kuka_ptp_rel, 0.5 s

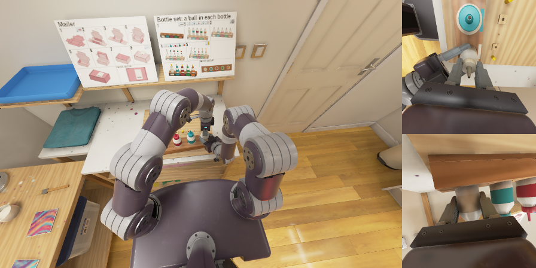R joints -5 24 74 91 -17 -74 -3, 451 -90 85, 83 36 -43, -40 92 0, 48. L joints -35 41 19 74 0 45 -63, 452 -89 148, 0 0 -100, 99 -14 0, 31. Torso joints 793. Base. Camera 12 -10 806, 54 -7 -84, -13 -99 0

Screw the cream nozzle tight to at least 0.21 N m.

R: GRIP(38.4)
L: PTP_REL {A1 0.03, A2 0.06, A3 0.24, A4 -0.41, A5 0.08, A6 0.30, A7 -63.79}
L: GRIP(22.0)
